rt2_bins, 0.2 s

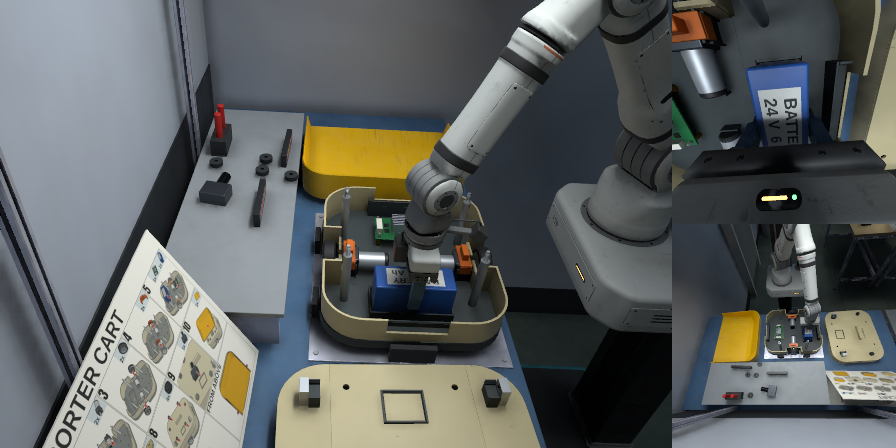R 496 175 75, 1 0 -100, -1 100 0, 56. Base. Camera 664 857 769, -3 -78 -63, -100 -1 6

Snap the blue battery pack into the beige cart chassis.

0 128 128 120 128 128 128 149 128 128 128
